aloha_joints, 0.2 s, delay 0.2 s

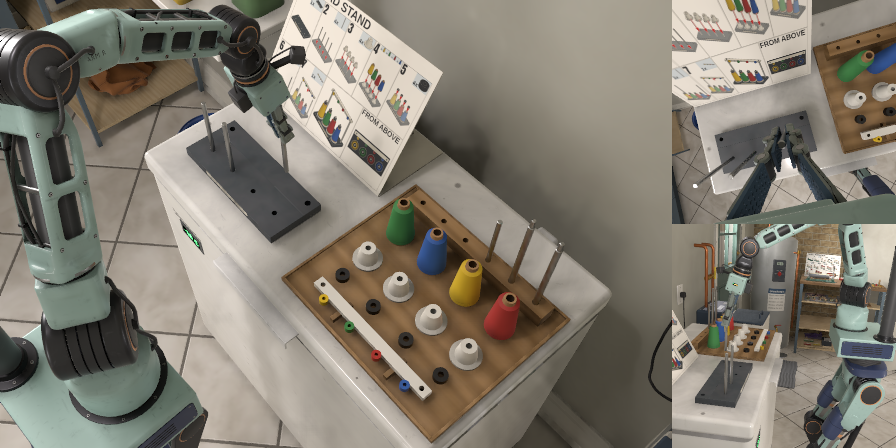R joints -61 27 -48 104 19 44 12, 529 179 212, 26 -3 -97, -9 -100 0, 8. Torso joints 399. Base. Camera -35 -553 1209, 40 42 -82, 72 -70 -1
[-1.064, 0.469, -0.830, 1.814, 0.329, 0.776, 0.210, 0.06, 0.399, 0.000, 0.000, 0.000]

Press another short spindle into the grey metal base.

[-1.204, 0.485, -0.807, 1.916, 0.321, 0.678, 0.352, 0.00, 0.399, 0.000, 0.000, 0.000]
